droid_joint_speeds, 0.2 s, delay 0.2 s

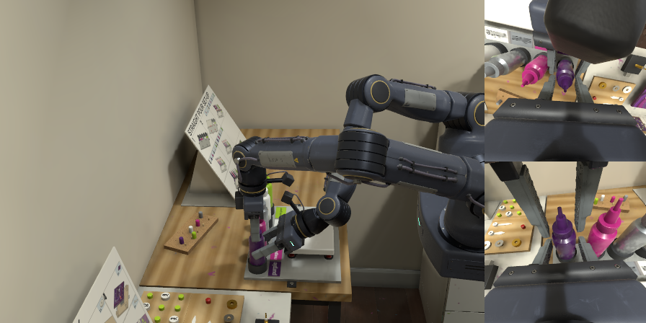R joints -37 83 12 73 61 -53 -56, 579 214 79, 84 10 -53, 12 -99 0, 52. L joints 21 57 40 72 -57 73 -137, 584 215 130, -1 0 -100, -23 97 0, 39. Torso joints 577. Base. Camera 293 1318 951, 24 -85 -48, -97 -24 -6

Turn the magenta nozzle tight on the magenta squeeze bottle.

[-0.02, -0.06, 0.01, 0.10, 0.01, -0.04, 0.04, 0.53, -0.07, -0.08, -0.10, -0.01, 0.12, 0.00, 0.82, 0.65, -0.001, 0.000, 0.000, 0.00]
